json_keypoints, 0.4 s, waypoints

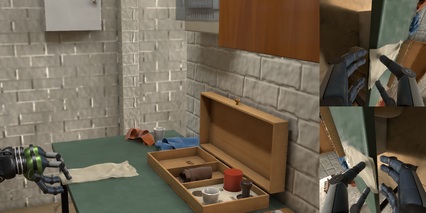R 432 -13 0, 79 4 -61, -61 0 -79, 32, tips 0 -25 145, 12 24 146, -12 24 147. L 432 80 1, 79 -3 -61, 61 0 79, 31, tips 0 25 146, 12 -24 147, -12 -24 147. Base. Camera 263 -1403 586, 35 91 -23, 93 -36 0
{"right": {"points": [336.7, -17.4, 73.7, 447.5, -13.1, 20.9, 415.7, -13.0, -20.2], "thumb": [0.0, -25.1, 145.3], "index": [11.5, 24.0, 146.5], "middle": [-11.5, 24.0, 146.6]}, "left": {"points": [337.0, 84.4, 74.0, 447.5, 80.3, 20.8, 416.1, 80.3, -19.8], "thumb": [0.0, 24.7, 145.6], "index": [11.5, -23.6, 146.7], "middle": [-11.5, -23.8, 146.7]}, "base": [0.0, 0.0, 0.000]}

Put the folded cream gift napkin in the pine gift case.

{"right": {"points": [356.5, -17.3, 107.4, 467.4, -13.0, 54.8, 435.2, -12.9, 13.2], "thumb": [0.0, -25.5, 145.6], "index": [11.5, 23.7, 146.9], "middle": [-11.5, 24.6, 146.5]}, "left": {"points": [355.8, 84.4, 107.9, 466.3, 80.4, 54.7, 434.7, 80.4, 14.0], "thumb": [0.0, 24.8, 145.5], "index": [11.5, -23.9, 146.8], "middle": [-11.5, -23.5, 146.8]}, "base": [-0.2, 0.0, 0.000]}
